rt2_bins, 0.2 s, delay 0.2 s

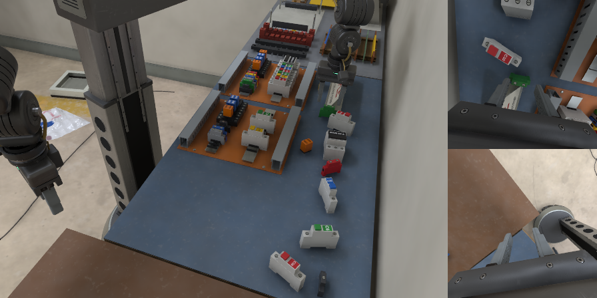R 301 -459 173, 0 0 -100, -99 13 0, 42. L 498 372 77, 0 0 -100, -93 -36 0, 52. Base. Camera 855 -594 712, -48 58 -66, 77 64 1

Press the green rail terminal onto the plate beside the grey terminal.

0 128 128 128 128 128 128 158 129 129 128 128 128 128 135 128 128 128
